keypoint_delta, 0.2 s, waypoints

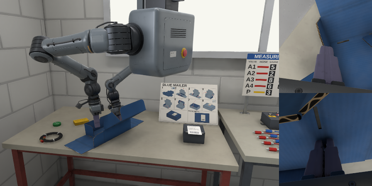R -124 580 1346, 28 94 -20, 57 0 82, 7. L -239 474 1081, 9 99 -6, -38 9 92, 0. Base. Camera 599, 0 26 97, 100 0 0

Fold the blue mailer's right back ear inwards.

R505515497503500504498500497 L510529461514499494506498492 B500500500
